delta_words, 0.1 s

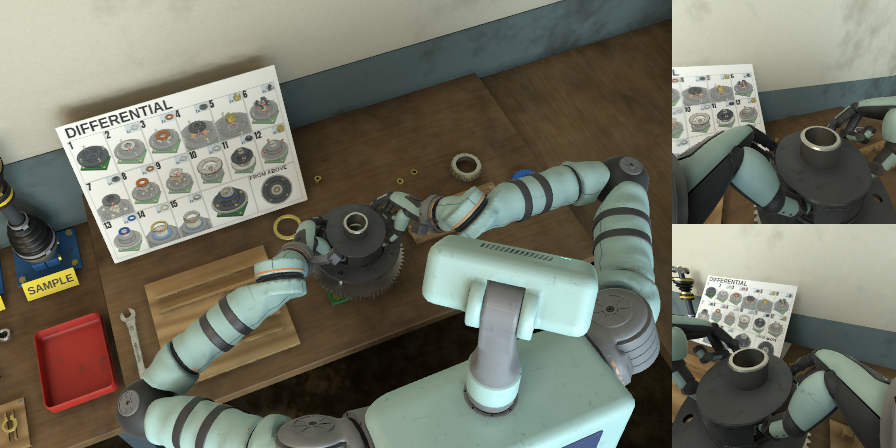R 62 1029 622, -59 78 -20, -34 -2 94, 36, tips 13 8 104, 13 75 105, 6 38 53. L -15 1029 595, 63 74 25, 36 1 -93, 37, tips 12 -5 104, 12 -71 105, 6 -37 53. Base. Camera 1180, -1 85 52, 100 1 0

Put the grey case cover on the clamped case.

R right 2 down 4 away 1 ccw 1 close 15t500530494i502471496m500500500 L left 1 down 4 tipleft 1 close 15t500470496i504529495m500500500
